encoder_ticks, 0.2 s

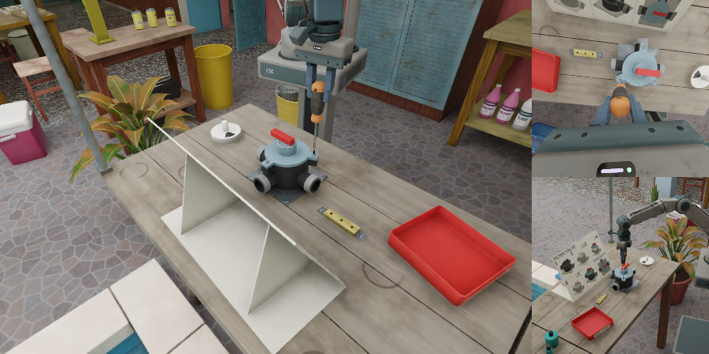R joints -26 43 12 64 -8 74 40, 589 339 262, 0 0 -100, -4 -100 0, 30. Torso joints 593. Camera 1201 613 581, -63 -44 -65, -55 83 -3
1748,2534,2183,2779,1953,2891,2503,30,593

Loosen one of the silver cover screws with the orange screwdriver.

1788,2539,2257,2783,1901,2894,2172,20,593
